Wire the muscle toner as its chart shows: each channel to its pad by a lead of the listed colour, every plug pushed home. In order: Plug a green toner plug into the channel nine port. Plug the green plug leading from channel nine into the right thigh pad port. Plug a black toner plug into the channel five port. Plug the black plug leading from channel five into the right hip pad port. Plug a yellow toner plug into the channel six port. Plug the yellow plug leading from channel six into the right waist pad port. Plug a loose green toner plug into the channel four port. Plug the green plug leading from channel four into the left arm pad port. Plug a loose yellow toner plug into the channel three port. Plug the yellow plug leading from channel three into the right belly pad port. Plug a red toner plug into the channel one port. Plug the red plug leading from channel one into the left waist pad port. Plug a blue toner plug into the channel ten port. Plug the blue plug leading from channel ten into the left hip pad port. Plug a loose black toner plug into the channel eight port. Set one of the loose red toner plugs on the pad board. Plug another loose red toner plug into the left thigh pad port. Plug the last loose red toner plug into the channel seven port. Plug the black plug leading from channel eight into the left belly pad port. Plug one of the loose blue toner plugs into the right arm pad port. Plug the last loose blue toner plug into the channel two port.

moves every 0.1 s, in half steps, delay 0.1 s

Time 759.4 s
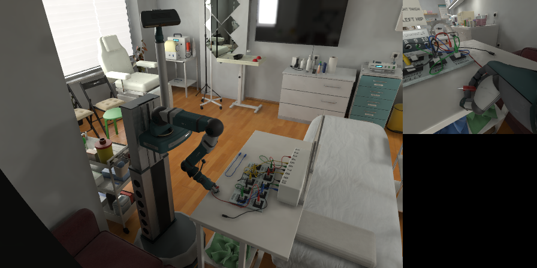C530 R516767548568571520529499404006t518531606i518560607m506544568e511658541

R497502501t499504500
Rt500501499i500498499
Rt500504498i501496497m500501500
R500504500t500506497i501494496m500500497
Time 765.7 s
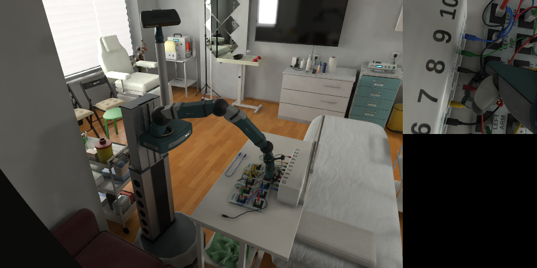C530 R609755560570566529449574456001t518534606i518557608m507545563e519643571

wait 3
R503498499
R505498499
R505498499
R504500498
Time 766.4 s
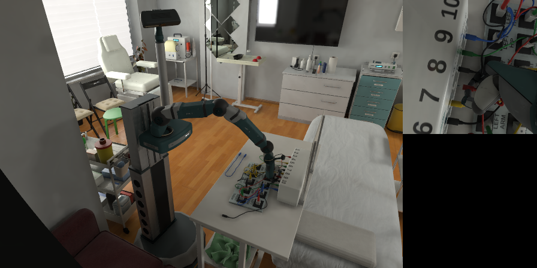C530 R610755560570566529449574456001t518534606i518557608m507545563e519643571

R503500499
hold
R500500500
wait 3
R501500498
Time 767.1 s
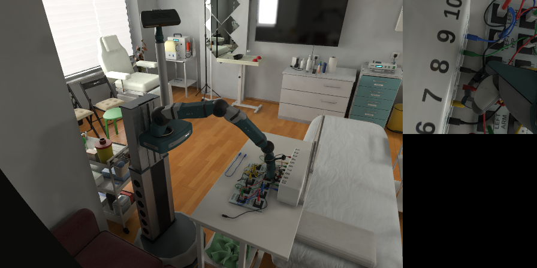C530 R610755560570566529449574456001t518534606i518557608m507545563e520644571

R504500498
R505500496
R506500497
R505498499
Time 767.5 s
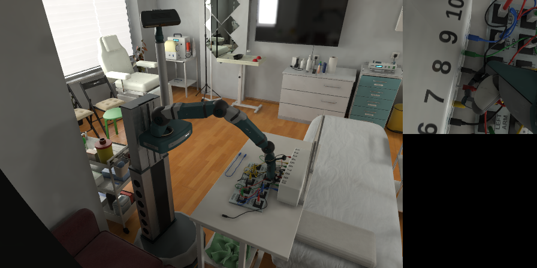C530 R611755559570566529449574456001t517534606i518557608m507545563e520645571

R505498499
R506498497t501508497i502492496
R505500496t501507497i501493496
R505500496t501508497i501492496
